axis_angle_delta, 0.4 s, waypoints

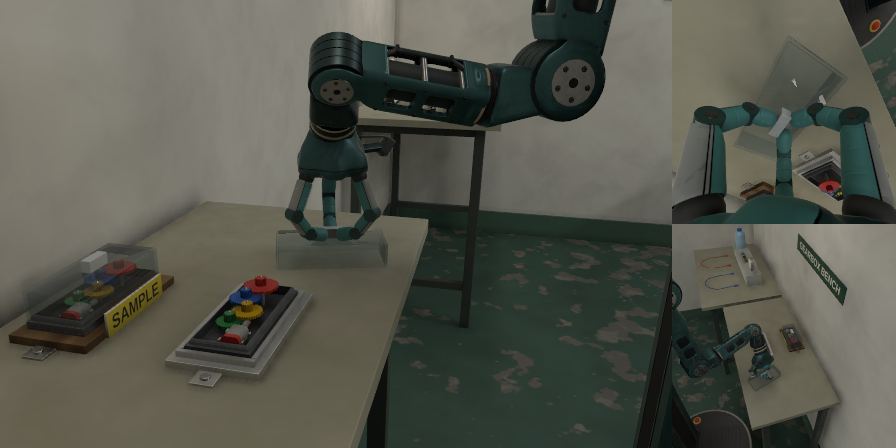R 363 94 33, 0 0 -100, -49 87 0, 17, tips 0 -18 136, 14 8 136, -14 8 136. Base. Camera 37 798 315, 39 -86 -32, -91 -41 1

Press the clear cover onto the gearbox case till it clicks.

position: 0.0 0.0 0.0; gripper: 0.0; thumb: 0.0 0.8 -0.4; index: -0.8 -0.4 -0.6; middle: 0.7 -0.5 -0.6
base: 0.0 0.0 0.0
